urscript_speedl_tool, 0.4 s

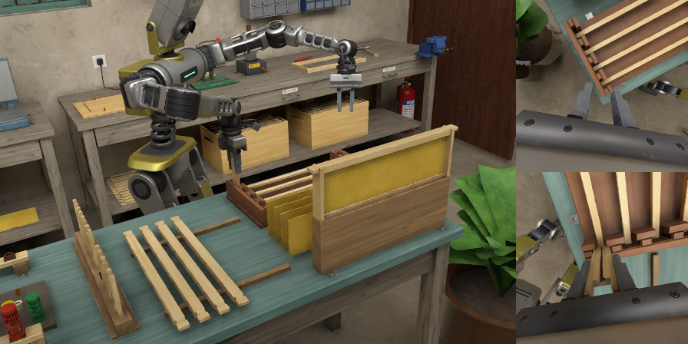R -119 678 1504, 0 100 0, 49 0 -87, 34. L 278 561 1701, -5 96 -29, -98 0 20, 30. Base. Camera 801, -3 42 91, 100 6 0

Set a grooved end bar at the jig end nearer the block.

speedl(in_tool([0.000, -0.001, 0.000, 0.00, 0.00, 0.00]), a=5) # right
rq_move(154) # right
speedl(in_tool([0.000, 0.000, 0.000, 0.00, 0.00, 0.00]), a=5) # left
rq_move(185) # left
set_base([0.000, 0.000, 0.000])
